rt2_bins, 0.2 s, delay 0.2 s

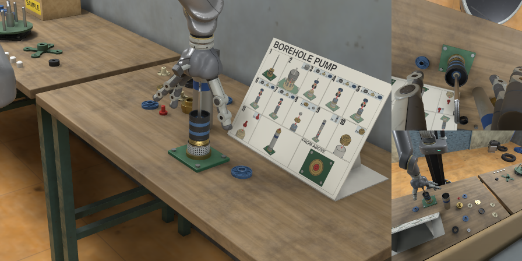R 612 -63 136, 0 1 -100, -42 91 1, 152, tips 0 -91 177, 30 123 159, 0 90 178, -30 125 157. Base. Camera -6 -1420 806, 37 82 -44, 92 -40 2

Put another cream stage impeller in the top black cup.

0 134 141 138 126 128 136 33 128 131 128 128 128 128 128 123 128 128 128 128 128 128 128
